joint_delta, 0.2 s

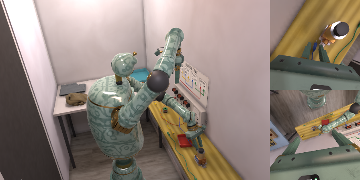R joints 150 23 -99 84 -92 140 -168, 333 -101 587, 0 0 -100, 0 100 0, 110. L joints 64 6 -83 73 75 -70 -153, 504 -79 56, 24 -36 -90, -87 -49 -4, 27. Torso joints 432. Base. Camera 80 -1139 1072, 3 89 -46, 99 -8 -8

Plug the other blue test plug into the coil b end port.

L493497498491493510493495
